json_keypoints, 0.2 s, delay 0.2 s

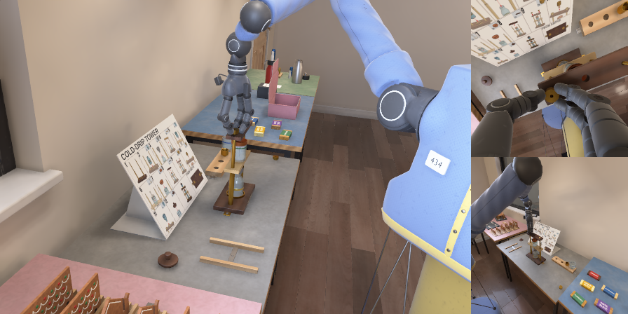R 445 -578 307, 0 1 -100, -93 -36 0, 15, tips 0 -18 175, 15 18 177, -15 20 178. Base. Camera 1035 493 744, -45 -80 -40, -88 47 6
{"arm": {"points": [445.8, -578.3, 427.2, 461.4, -571.4, 307.1, 429.1, -584.0, 307.2], "thumb": [0.0, -18.4, 175.5], "index": [15.2, 17.9, 177.2], "middle": [-15.2, 19.7, 177.6]}, "base": [0.0, 0.0, 0.000]}

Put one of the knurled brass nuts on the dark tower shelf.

{"arm": {"points": [445.8, -581.2, 425.2, 454.6, -585.2, 305.1, 436.1, -576.8, 305.2], "thumb": [0.0, -7.6, 171.5], "index": [15.2, 8.7, 174.1], "middle": [-15.2, 12.1, 175.4]}}
